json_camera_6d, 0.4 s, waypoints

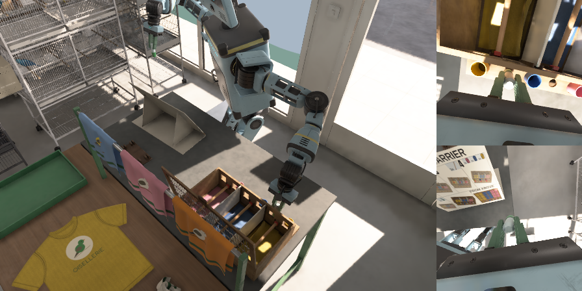R -372 -561 1770, -16 82 54, -79 -44 43, 21. L 251 267 1343, -16 79 59, -73 -49 47, 21. Base. Camera 1242, 0 -70 -72
{"right": {"position": [-0.372, -0.561, 1.770], "rotation": [-0.594, 0.356, -0.722, -0.788, -0.441, 0.430], "gripper": 0.021}, "left": {"position": [0.251, 0.267, 1.343], "rotation": [-0.665, 0.354, -0.658, -0.730, -0.495, 0.472], "gripper": 0.021}, "base": [0.000, 0.000, 0.000]}

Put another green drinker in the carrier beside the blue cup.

{"right": {"position": [-0.372, -0.562, 1.770], "rotation": [-0.594, 0.356, -0.722, -0.788, -0.441, 0.430], "gripper": 0.017}, "left": {"position": [0.251, 0.273, 1.350], "rotation": [-0.665, 0.354, -0.658, -0.730, -0.495, 0.472], "gripper": 0.017}, "base": [0.000, 0.000, 0.000]}
